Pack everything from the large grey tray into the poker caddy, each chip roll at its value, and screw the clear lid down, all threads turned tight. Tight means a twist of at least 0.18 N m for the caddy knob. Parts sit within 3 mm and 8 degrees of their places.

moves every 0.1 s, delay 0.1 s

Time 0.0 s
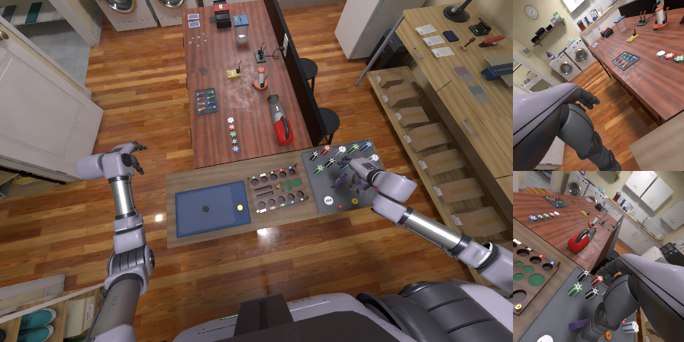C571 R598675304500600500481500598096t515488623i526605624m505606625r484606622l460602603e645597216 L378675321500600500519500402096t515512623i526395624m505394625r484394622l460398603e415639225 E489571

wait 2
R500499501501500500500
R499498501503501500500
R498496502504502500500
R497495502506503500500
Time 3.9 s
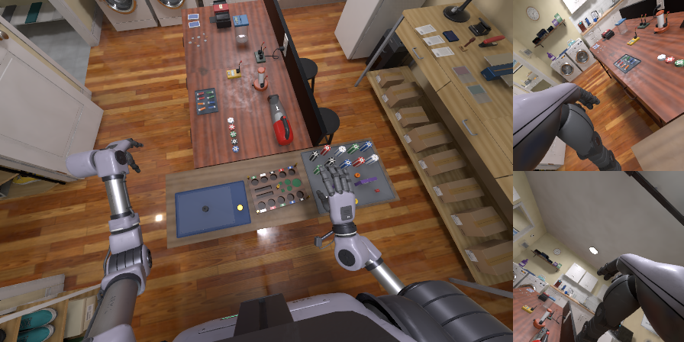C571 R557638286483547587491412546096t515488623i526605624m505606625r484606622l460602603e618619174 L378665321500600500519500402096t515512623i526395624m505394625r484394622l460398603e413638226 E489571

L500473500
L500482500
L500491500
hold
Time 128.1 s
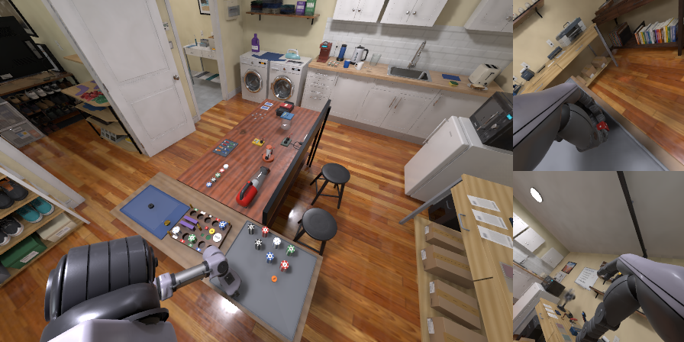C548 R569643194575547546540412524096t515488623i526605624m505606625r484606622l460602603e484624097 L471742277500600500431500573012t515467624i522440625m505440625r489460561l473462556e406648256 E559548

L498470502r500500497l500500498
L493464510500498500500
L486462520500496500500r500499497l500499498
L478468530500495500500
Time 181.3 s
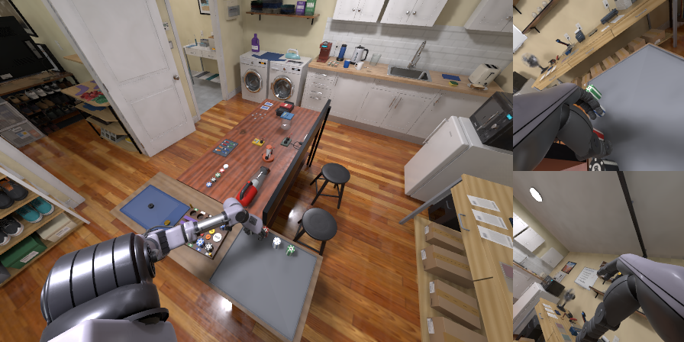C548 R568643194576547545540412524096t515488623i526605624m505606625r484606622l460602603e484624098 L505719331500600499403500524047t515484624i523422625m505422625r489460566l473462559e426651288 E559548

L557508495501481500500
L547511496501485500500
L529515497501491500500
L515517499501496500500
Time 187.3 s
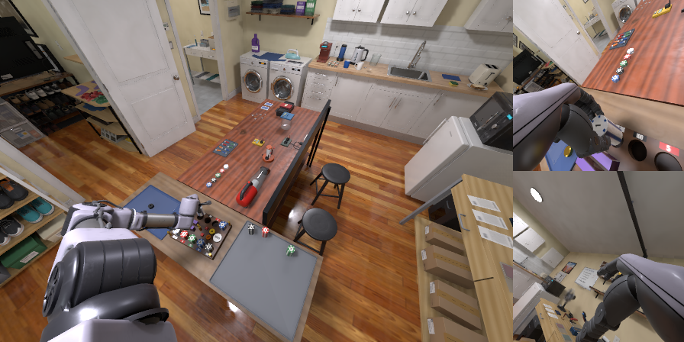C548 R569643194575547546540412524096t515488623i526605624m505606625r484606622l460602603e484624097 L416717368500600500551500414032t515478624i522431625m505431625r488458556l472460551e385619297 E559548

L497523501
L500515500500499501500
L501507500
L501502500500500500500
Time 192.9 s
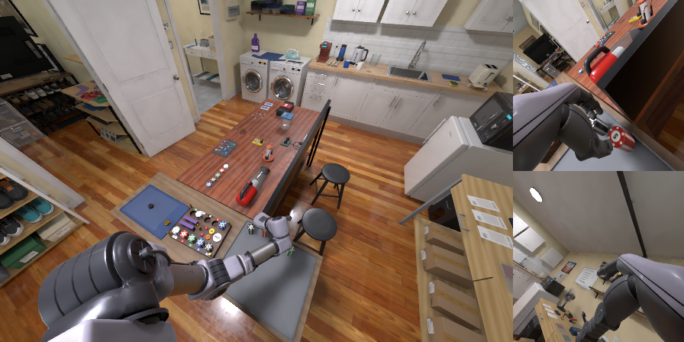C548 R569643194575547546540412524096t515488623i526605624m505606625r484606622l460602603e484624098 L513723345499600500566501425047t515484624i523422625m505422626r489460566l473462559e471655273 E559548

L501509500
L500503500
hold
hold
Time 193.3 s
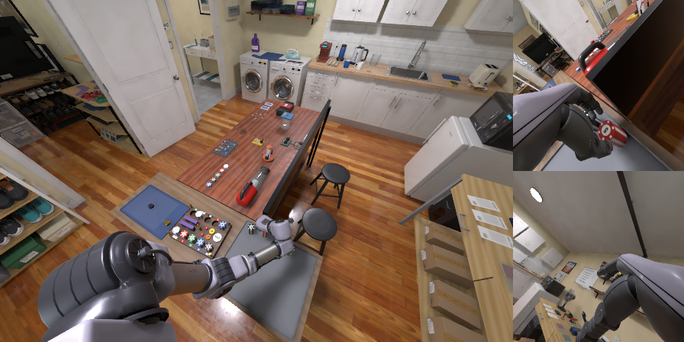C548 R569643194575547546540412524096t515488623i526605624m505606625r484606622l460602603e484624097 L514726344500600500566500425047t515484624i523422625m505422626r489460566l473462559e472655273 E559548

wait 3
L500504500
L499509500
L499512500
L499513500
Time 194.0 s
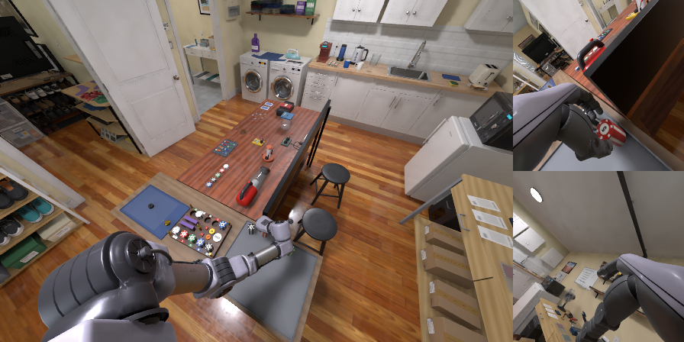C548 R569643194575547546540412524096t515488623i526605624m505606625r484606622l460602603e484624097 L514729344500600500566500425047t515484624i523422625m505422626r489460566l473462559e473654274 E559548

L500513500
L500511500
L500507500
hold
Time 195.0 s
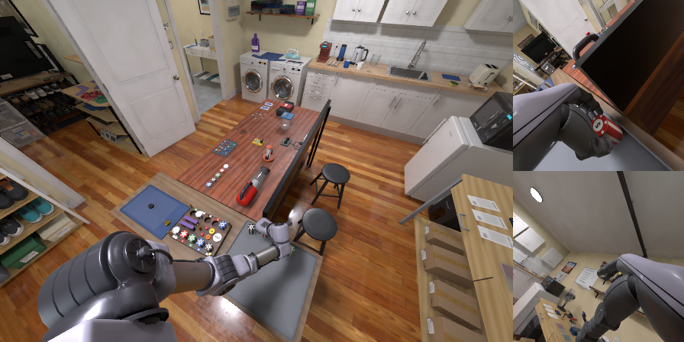C548 R569643194575547546540412524096t515488623i526605624m505606625r484606622l460602603e484624097 L514734344500600500566500425040t515481624i523426625m505426625r489460566l473462559e474654275 E559548

Lt500496500i500504500m500505500
Li500504500m500505500
Lt499500500i500501500m500501500
Lt500494499i500503500m500503499r500500499l500500499
Lt501487497i500506498m500506497r500500497l500500497
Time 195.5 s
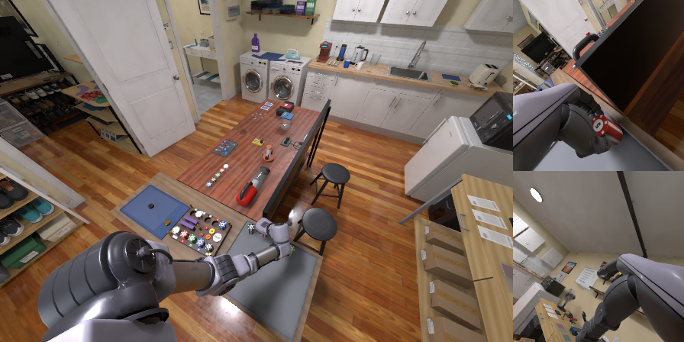C548 R569643194575547546540412524096t515488623i526605624m505606625r484606622l460602603e484624097 L513734344500600500566500425034t515479624i523429625m505430626r489460566l473462559e474654275 E559548

Lt502482496i499508498m500508497
L500496500t501484496r500500497
L500490500t501483496i499509498m500509497r500500497l500500498
L500482501l500500498
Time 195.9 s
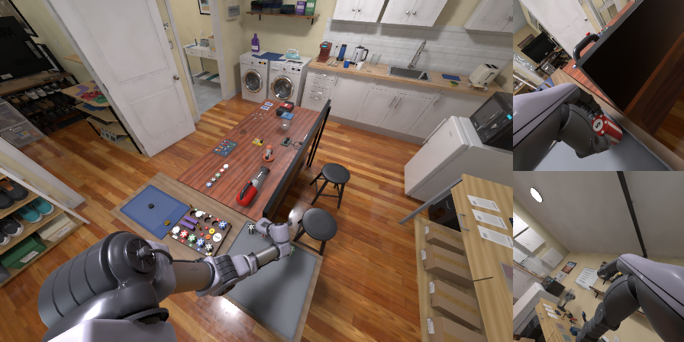C548 R569643194575547546540412524096t515488623i526605624m505606625r484606622l460602603e484624097 L513732344500600500566500425032t515477624i523430625m505431625r489459562l473462556e474654274 E559548

L498475501r500500497l500500498
L491466502500501500500t502483496l500499498
L480461504500503500500r500499497l500499498
L467463507500504500500
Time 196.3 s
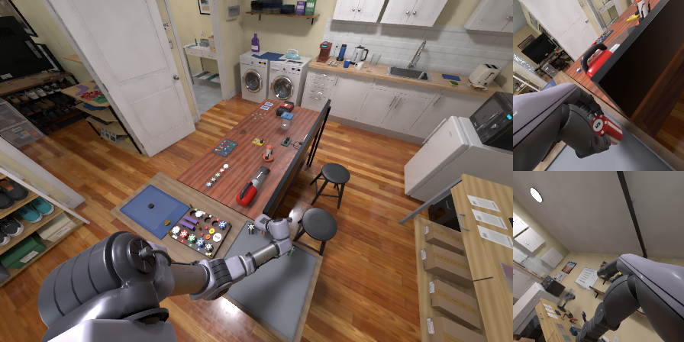C548 R569643194575547546540412524096t515488623i526605624m505606625r484606622l460602603e484624097 L508718345500600500564500423032t515477624i523430625m505431625r488459558l473461553e466656272 E559548

L454473509500506500500r500499498l500499498
L445482510500507501500
L439489511500508501500
L439492511500509500500r500499499l500499499
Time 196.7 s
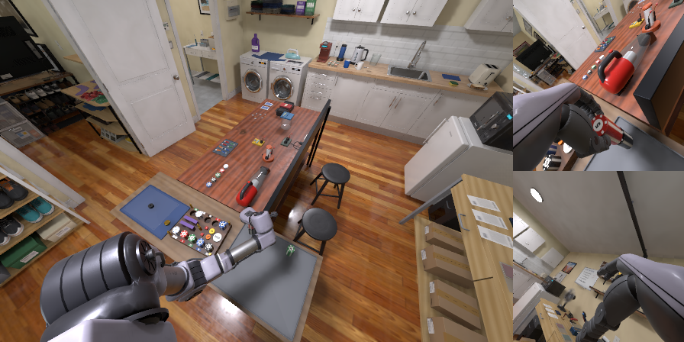C548 R569643194575547546540412525096t515488623i526605624m505606625r484606622l460602603e484624097 L489711348500600500557500418032t515477624i523430625m505431625r488458557l472461551e442658273 E559548

L437493511500509500500
L438493511500508500500
L437493512500508500500
L438496512500508500500
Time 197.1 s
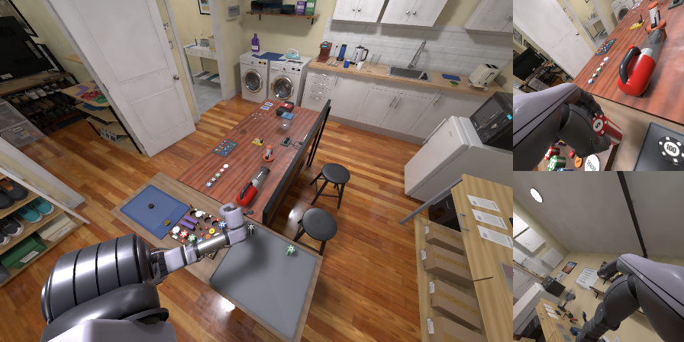C548 R569643194575547546540412525096t515488623i526605624m505606625r484606622l460602603e484624097 L463709353500600501547500412032t515477624i523430625m505431625r488457556l472460551e410648280 E559548

L443501510500508500500
L453511508500507500500
L465522506500505500500
L477529504
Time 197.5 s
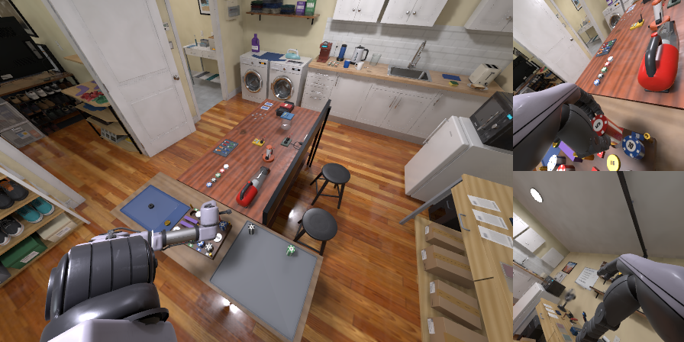C548 R569643194575547546541412524096t515488623i526605624m505606625r484606622l460602603e484624097 L443713356500600501538500407032t515477624i523430625m505431625r488457556l472460551e392633286 E559548

L489529502500501500500
L495525501
L499517500
L500509500
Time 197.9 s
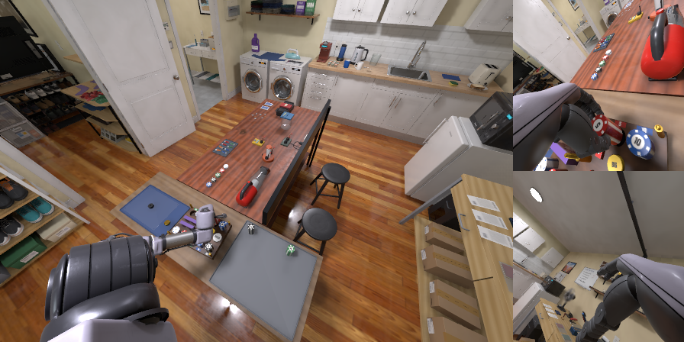C548 R569643194575547546540412524096t515488623i526605624m505606625r484606622l460602603e484624098 L440724357500600500537500407032t515477624i523430625m505431625r488457556l472460551e396638283 E559548

L501503500
hold
hold
hold
hold
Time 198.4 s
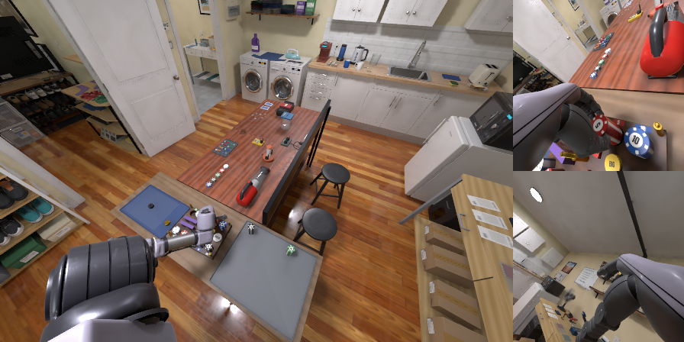C548 R569643194575547546540412524096t515488623i526605624m505606625r484606622l460602603e484624097 L440725356500600501537500407032t515477624i523430625m505431625r488457556l472460551e397638282 E559548

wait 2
L500501501
L500502501
L500503501
L500503501
L501504500
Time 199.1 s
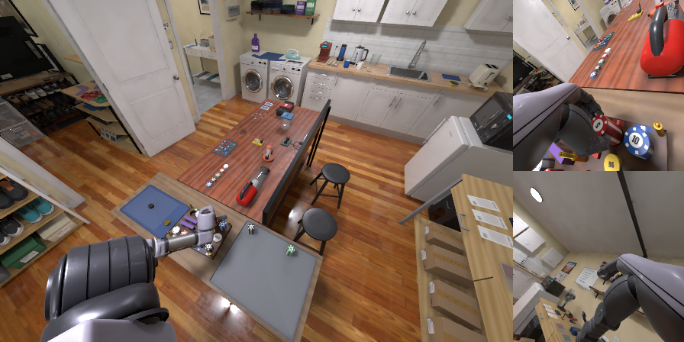C548 R569643194575547546540412524096t515488623i526605624m505606625r484606622l460602603e484624097 L440726357500600500537500407032t515477624i523430625m505431625r488457556l472460551e398639282 E559548

L501504500
hold
hold
hold
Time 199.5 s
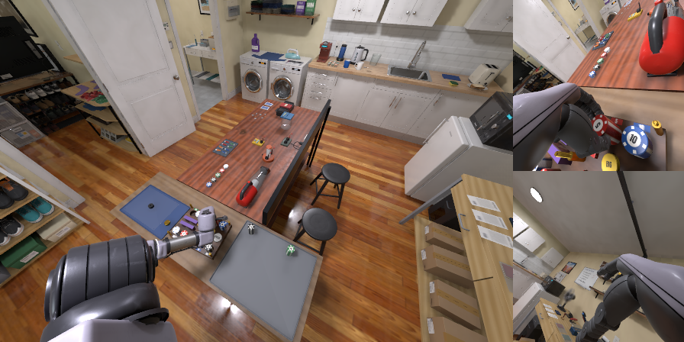C548 R569643194575547546540412524096t515488623i526605624m505606625r484606622l460602603e484624097 L440727357500600501537500407032t515477624i523430625m505431625r488457556l472460551e399640281 E559548

L499506500
L499513500
L500515500
L501512501
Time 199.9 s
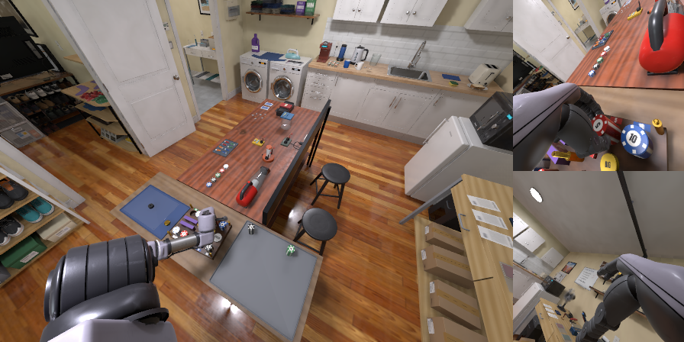C548 R569643194575547546540412524096t515488623i526605624m505606625r484606622l460602603e484624097 L440731357500600500537500407032t515477624i523430625m505431625r488457556l472460551e401643280 E559548

L500506501
L500502500
hold
hold
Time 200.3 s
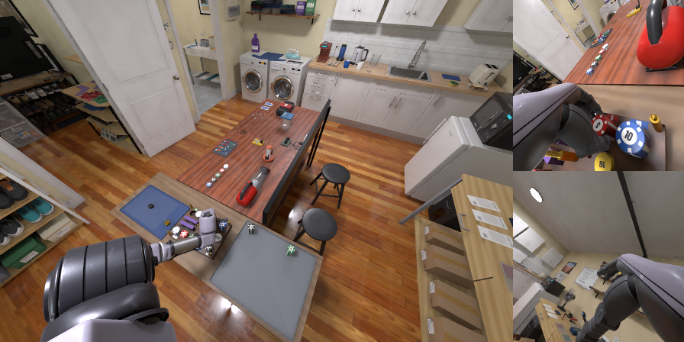C548 R569643194575547546540412524096t515488623i526605624m505606625r484606622l460602603e484624097 L440733357500600501537500407034t515479624i523430625m505431625r488457556l472460551e403644280 E559548

L500501500t501491498i500504499m500504499
Lt500501500i500501500m500501500
Li500499500m500499500
Li500499500
Lt500500499i500499500m500499500
L500499499t500501500i500499500m500499500
L501493499t500505500i500495500m500494500
L503486499500501500500t500506501i501493500m500491500r500502505l500501504
L510479499500502500500t500503500m500494500r500501505l501503505
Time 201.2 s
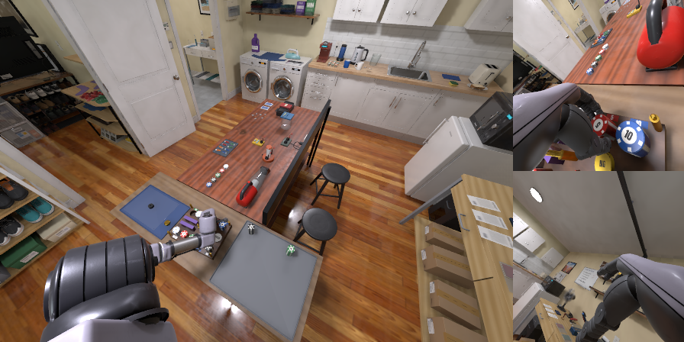C548 R569643194575547546540412524096t515488623i526605624m505606625r484606622l460602603e484624097 L440732357500600501537501407041t515482624i523426625m505426625r488457556l472460551e401642280 E559548

L519477497500504500500t500501500i500498500r500501505l501502506
L536483495500507500500r500501505l500501504
L551491492500509500500r500501505l500500503
L561498490499511500500l500500502
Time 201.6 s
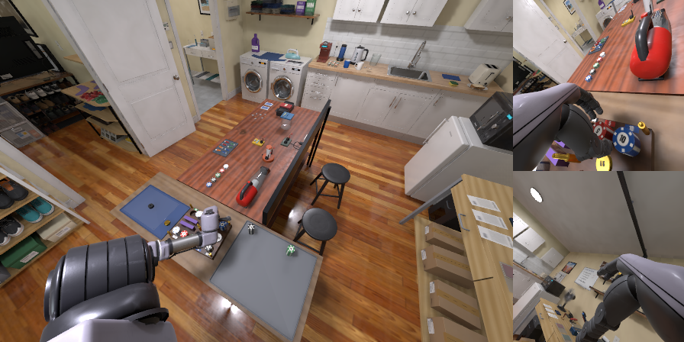C548 R568643194575547546540412524096t515488623i526605624m505606625r484606622l460602603e484624097 L451724355500600501530501405048t515484624i523422625m505422625r489460563l473462558e405645278 E559548

L561500490499511500500
L561501490500511500500l500500501
L559501490500511500500
L555501490500511500500
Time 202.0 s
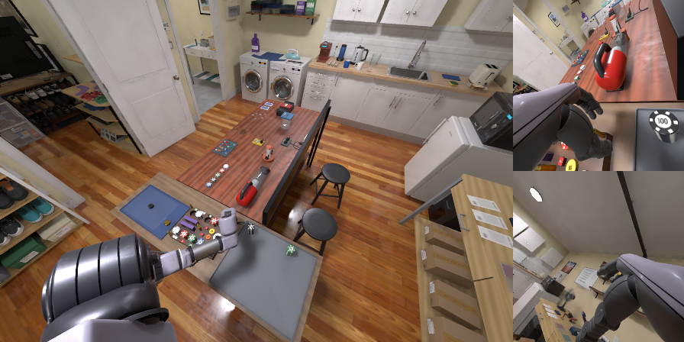C548 R568643194575547546540412524096t515488623i526605624m505606625r484606622l460602603e484624098 L476724351500600500515500401048t515484624i523422625m505422625r489460566l473462559e423655273 E559548

L546502493500509500500
L532506495500506499500
L518509497500503499500
L507507498
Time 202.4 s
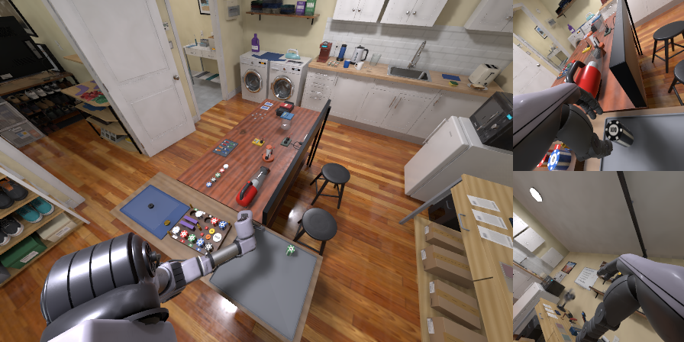C548 R569643194575547546540412524096t515488623i526605624m505606625r484606622l460602603e484624098 L493725349500600500504500400048t515484624i523422625m505422625r489460566l473462559e435658270 E559548

L503503499500501500500
hold
hold
hold
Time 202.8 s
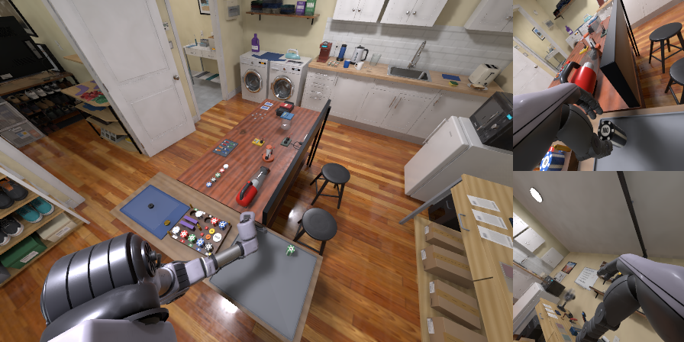C548 R569643194575547546540412524096t515488623i526605624m505606625r484606622l460602603e484624097 L494727348500600500502500400048t515484624i523422625m505422625r489460566l473462559e436658270 E559548

hold
hold
L499504500
L499509500
L499512499
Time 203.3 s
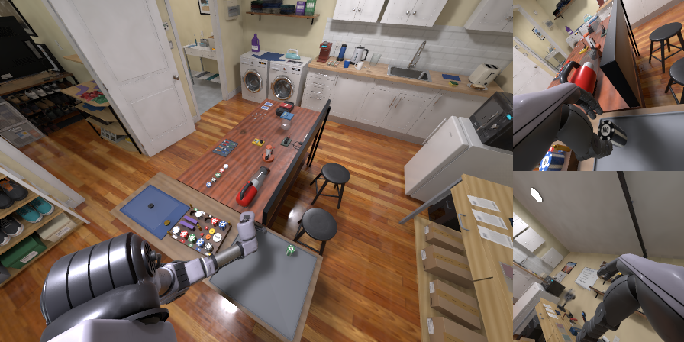C548 R569643194575547546540412524096t515488623i526605624m505606625r484606622l460602603e484624097 L494728348500600500502500400048t515484624i523422625m505422625r489460566l473462559e436658270 E559548

L500513499
L500512500
L500511501
L500507500
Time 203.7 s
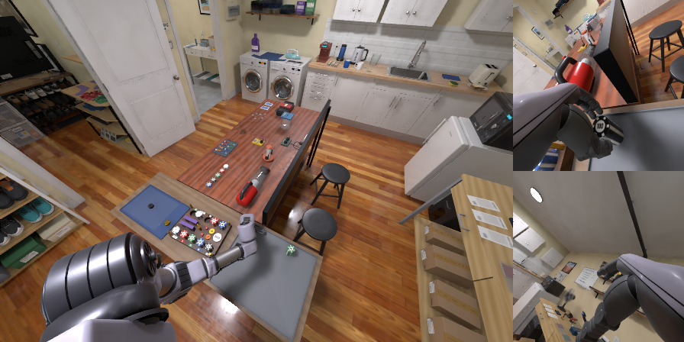C548 R569643194575547546540412524096t515488623i526605624m505606625r484606622l460602603e484624097 L494733348500600500502500400048t515484624i523422625m505422625r489460566l473462559e438658270 E559548

hold
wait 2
Lt500497500i500503500m500504500
Lt500495500i500504500m500505500
Li500504500m500505500
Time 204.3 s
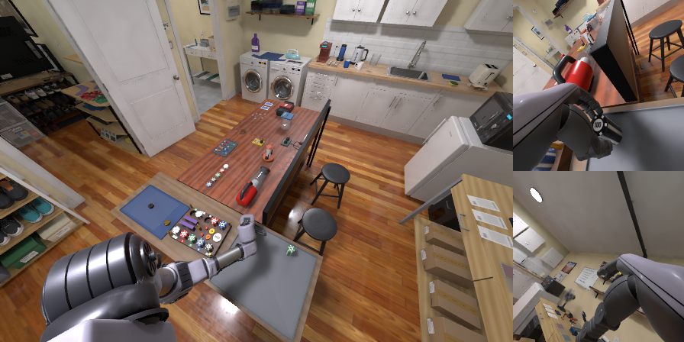C548 R569643194575547546540412524096t515488623i526605624m505606625r484606622l460602603e484624097 L494734348500600500502500400044t515483624i523424625m505424625r489460566l473462559e438658270 E559548

Lt500496500i500504500m500505500
Lt500496500i500504500m500505500
Li500504500m500505500
Lt500501500i500504500m500501500
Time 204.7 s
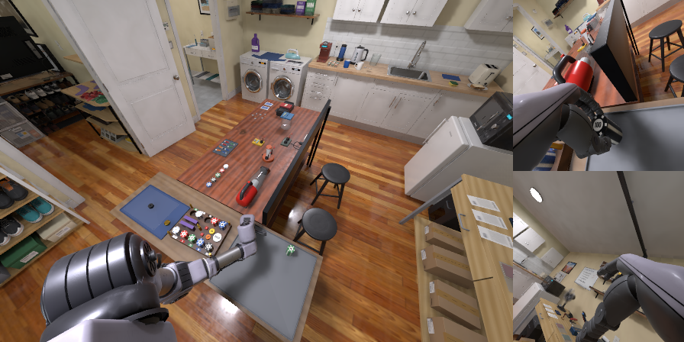C548 R569643194575547546540412524096t515488623i526605624m505606625r484606622l460602603e484624097 L494734348500600500502500400035t515479624i523429625m505430626r489460566l473462559e438658270 E559548

Lt500497500i500501500m500502499
Lt501489498i500503499m500505498r500500498l500500498
Lt502482496i500506498m500508497r500500497
L500496500i499507498l500500497
L500488501t501483496i499508498m500509497r500500497
L499477501r500500497l500500498
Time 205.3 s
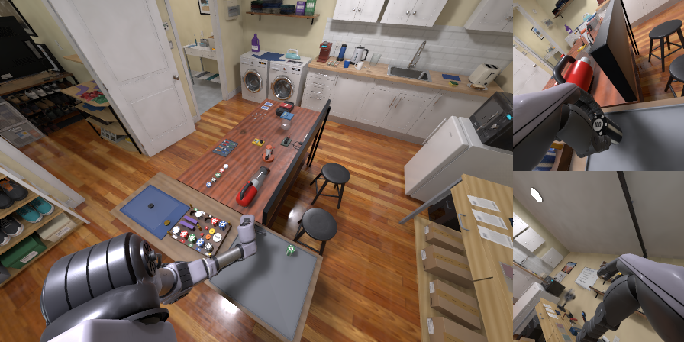C548 R569643194575547546540412524096t515488623i526605624m505606625r484606622l460602603e484624097 L494733348500600500502500400032t515477624i523430625m505431625r489460563l473462557e438658270 E559548

L495467502l500500498
L486459504r500499497l500500498
L473458507
L458463510r500499497l500499498
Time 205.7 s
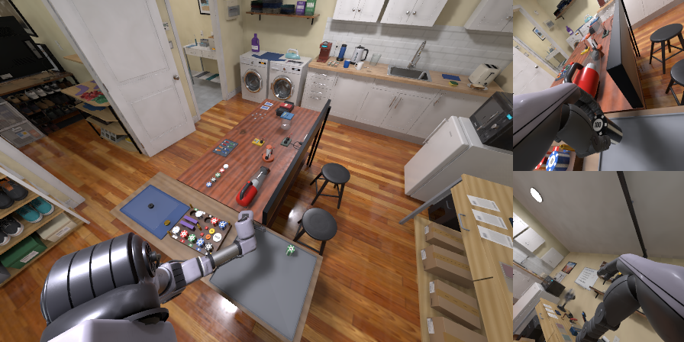C548 R569643194575547546540412524096t515488623i526605624m505606625r484606622l460602603e484624097 L490719349500600500502500400032t515477624i523430625m505431625r488459559l473462554e427656272 E559548

L447476512500500500500
L438484514
L435489514r500499499l500499498
L435490514
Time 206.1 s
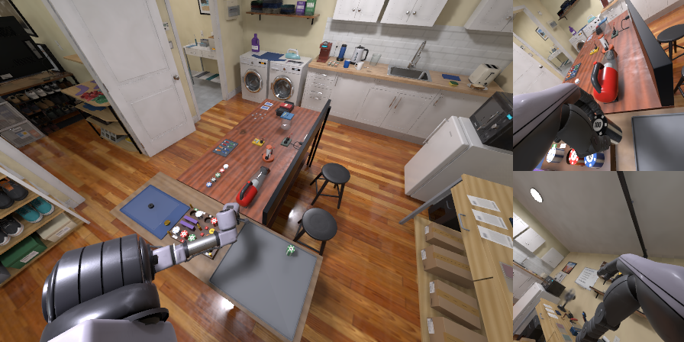C548 R569643194575547546540412525096t515488623i526605624m505606625r484606622l460602603e484624097 L467710354500600500502500400032t515477624i523430625m505431625r488458557l473461553e399640283 E559548

L435490514
L436494514
L440501514
L451513511
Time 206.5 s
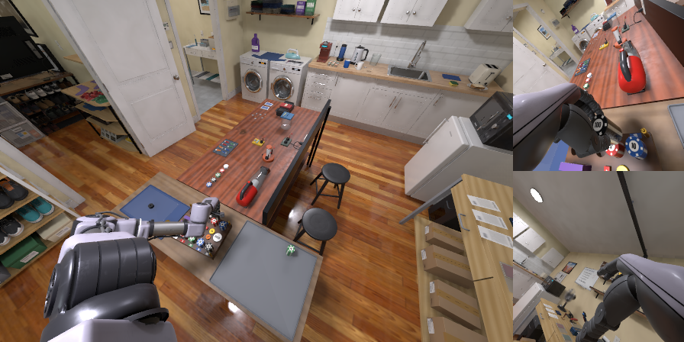C548 R569643194575547546540412525096t515488623i526605624m505606625r484606622l460602603e484624097 L441707359500600500502500400032t515477624i523430625m505431625r488457556l472461551e382611299 E559548

L465524508
L478531504
L490531502
L496526501
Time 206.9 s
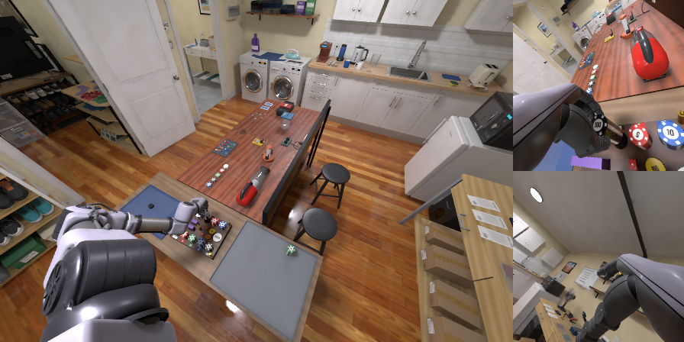C548 R569643194575547546540412524096t515488623i526605624m505606625r484606622l460602603e484624097 L428719362501600500502500400032t515477624i523430625m505431625r488457556l472461551e383619293 E559548

L499519500
L500511500
hold
hold
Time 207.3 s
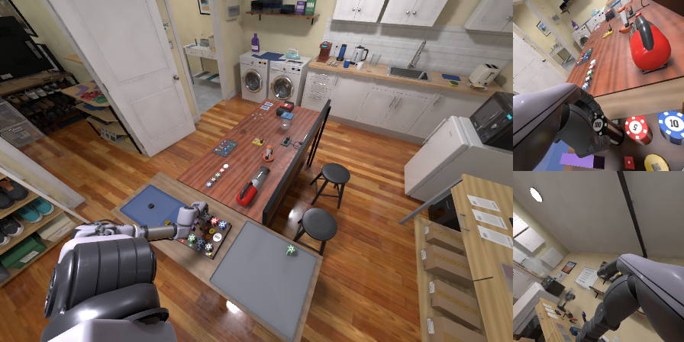C548 R569643194575547546540412524096t515488623i526605624m505606625r484606622l460602603e484624098 L428725362500600500502500400032t515477624i523430625m505431625r488457556l472461551e386625289 E559548

hold
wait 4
L500500500
L500502500
L501503500
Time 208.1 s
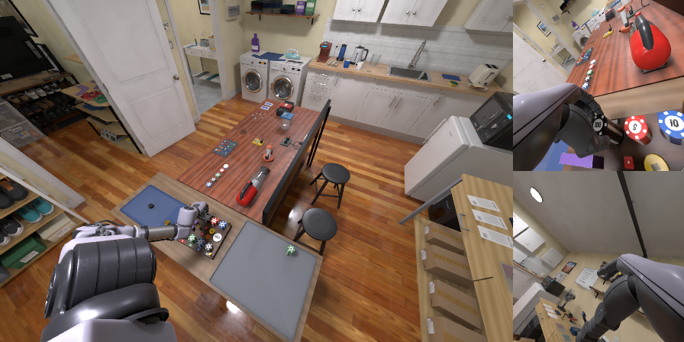C548 R569643194575547546540412524096t515488623i526605624m505606625r484606622l460602603e484624097 L428725362500600500503500400032t515477624i523430625m505431625r488457556l472461551e386626289 E559548

L501503500
L500503500
L499504500
hold
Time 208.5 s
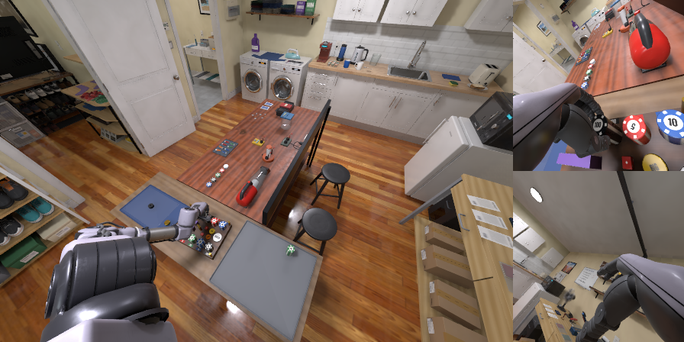C548 R569643194575547546540412524096t515488623i526605624m505606625r484606622l460602603e484624097 L428727362500600500503500400032t515477624i523430625m505431625r488457556l472461551e387628288 E559548

hold
hold
L500506501
L500512500
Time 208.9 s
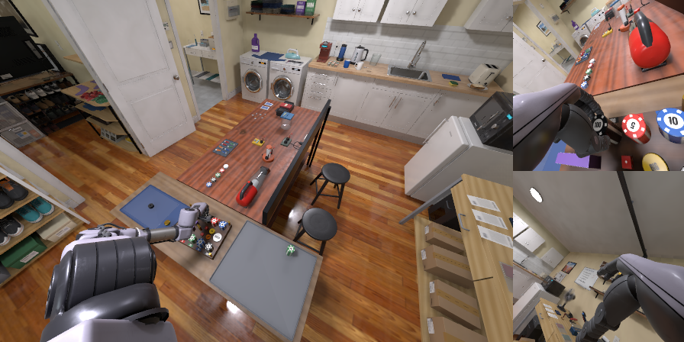C548 R569643194575547546540412524096t515488623i526605624m505606625r484606622l460602603e484624097 L428728362500600500502500400032t515477624i523430625m505431625r488457556l472461551e388629287 E559548

L501515500
L500512500
L500507500
Lt503483496l500499500
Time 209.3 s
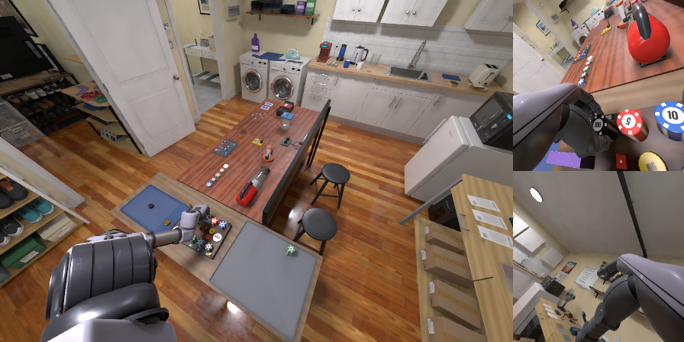C548 R569643194575547546540412524096t515488623i526605624m505606625r484606622l460602603e484624097 L428733362500600500502500400032t515477624i523430625m505431625r488457556l472461551e392633285 E559548

hold
hold
Lt501491498i500504499m500504499
L500500501t499500500i500501500m500499500l500501500
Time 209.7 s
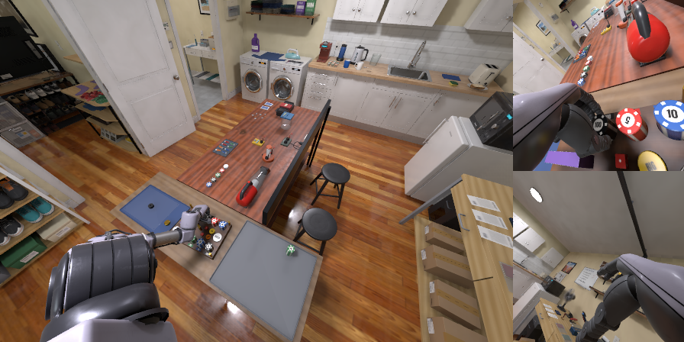C548 R569643194575547546540412524096t515488623i526605624m505606625r484606622l460602603e484624097 L428733362500600500502500400032t516477624i523429625m505431625r488457556l472460551e392633285 E559548

Lt499501500i500499500
Lm500499500
Lt500500499i500499500m500499500
L500499500t500501500i500499500m500499500
L501492499t500505500i500495500m500495500
